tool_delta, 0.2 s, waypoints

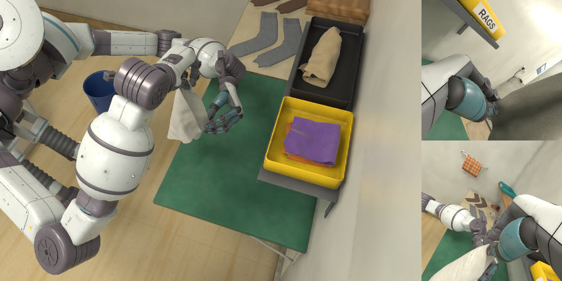R -74 673 644, 15 95 28, 44 -32 84, 0, tips 19 52 153, 32 64 155, 6 65 154. L -16 864 643, -69 14 -71, -71 1 70, 0, tips 23 -49 154, 34 -64 155, 7 -59 154. Base. Camera 1918, -1 83 56, 100 1 0

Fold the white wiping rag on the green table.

Rt505527489i497482491m501492496 L500500500500500500501t501470488i494521491m500507496 B500500500
